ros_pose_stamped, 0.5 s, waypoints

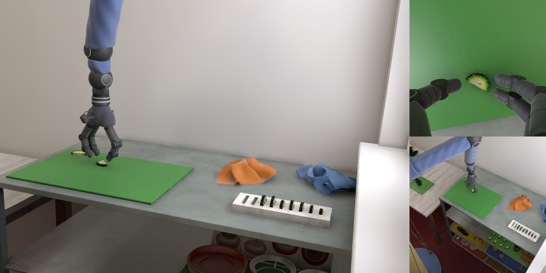R 325 -790 41, 0 0 -100, 92 38 0, 57, tips 0 -40 166, 15 39 167, -15 39 167. Base. Camera -1106 -301 515, 82 -51 -26, -52 -85 5
pose: {position: {x: 0.3251, y: -0.7899, z: 0.0407}, orientation: {x: -0.556, y: -0.831, z: -0.002, w: 0.001}}
gripper: {position: 0.0570}
thumb: {thumb_x: 0.0000, thumb_y: -0.0403, thumb_z: 0.1655}
index: {index_x: 0.0152, index_y: 0.0391, index_z: 0.1671}
middle: {middle_x: -0.0152, middle_y: 0.0394, middle_z: 0.1671}
base: {forward: 0.0000, left: 0.0000, turn_left: 0.000}

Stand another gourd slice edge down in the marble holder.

pose: {position: {x: 0.3262, y: -0.7890, z: 0.0365}, orientation: {x: -0.558, y: -0.830, z: -0.003, w: 0.002}}
gripper: {position: 0.0564}
thumb: {thumb_x: 0.0000, thumb_y: -0.0393, thumb_z: 0.1650}
index: {index_x: 0.0152, index_y: 0.0386, index_z: 0.1676}
middle: {middle_x: -0.0152, middle_y: 0.0394, middle_z: 0.1672}
base: {forward: 0.0000, left: -0.0001, turn_left: 0.000}
